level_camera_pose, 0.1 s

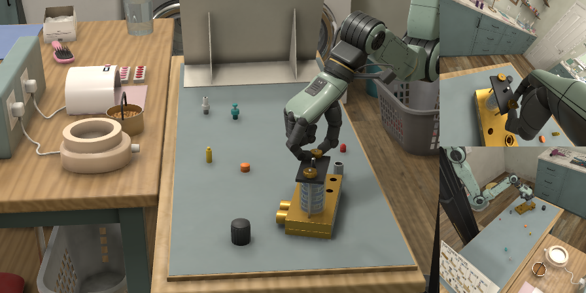R 164 668 1305, 0 100 0, -89 0 -46, 9, tips 19 36 130, 24 73 131, 8 54 84, -13 50 74. Base. Camera 808, -1 44 90, 100 3 0
R541667576500600500411500454009t500500500i500500500m500500500r500500500 B500500500

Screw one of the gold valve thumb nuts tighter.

R541667576500600501411500454011t504498498i500504499
